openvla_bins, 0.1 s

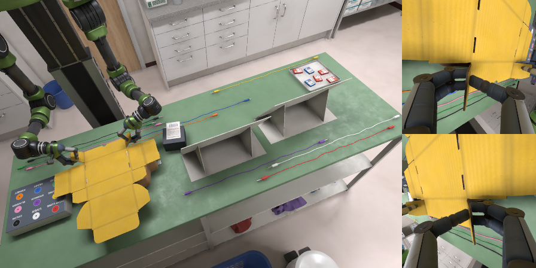R -622 128 1180, 67 45 59, -72 59 36, 0, tips 0 -6 128, 12 8 130, -12 9 127. L -384 39 1218, -37 81 45, -82 -6 -57, 0, tips 0 6 128, 12 -8 129, -12 -7 130. Base. Camera 1078, -9 -58 -81

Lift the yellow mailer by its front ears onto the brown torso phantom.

127 128 129 130 130 125 0 128 126 130 128 131 129 128 130 129 128 128 128 128 125 130 0 128 131 131 128 126 130 128 126 130 128 128 128
